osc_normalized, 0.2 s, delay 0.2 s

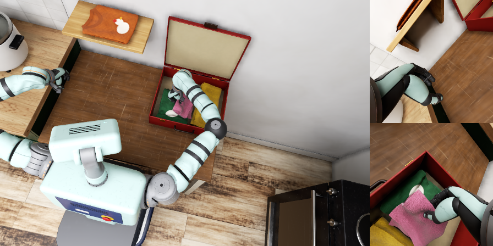R 566 -187 908, -2 -51 -86, 4 86 -51, 4, tips 12 31 104, 17 46 105, 4 48 104. L 439 323 1043, 0 0 -100, -100 0 0, 32, tips 13 -17 104, 18 -62 105, 3 -61 105. Base. Camera -31 -221 2036, 40 -2 -92, 23 -96 12

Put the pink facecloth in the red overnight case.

[-0.002, 0.068, -0.049, 0.031, 0.003, 0.012, 1.00, 0.000, 0.000, 0.000, 0.000, 0.000, 0.000, 0.000, 0.000, 0.000, 0.000, 0.000, 0.000, 0.000, 0.000, 0.000, 0.21, 0.000, 0.000, 0.000, 0.000, 0.000, 0.000, 0.000, 0.000, 0.000, 0.000, 0.000, 0.000]
